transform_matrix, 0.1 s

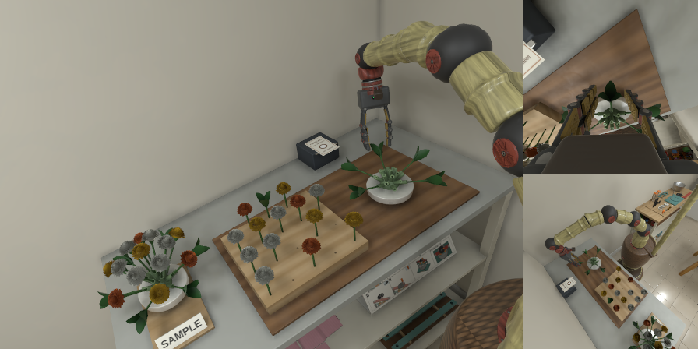R 717 -10 113, -33 7 -94, -22 -98 0, 57. Base. Camera -161 455 761, 81 -5 -59, -21 -96 -20
matrix: 0.920 -0.218 -0.327 0.717 -0.205 -0.976 0.073 -0.010 -0.335 0.000 -0.942 0.113; gripper: 0.057
base: 0.000 0.000 0.000

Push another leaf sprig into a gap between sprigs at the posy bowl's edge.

matrix: 0.919 -0.218 -0.328 0.718 -0.205 -0.976 0.073 -0.010 -0.336 0.000 -0.942 0.114; gripper: 0.058
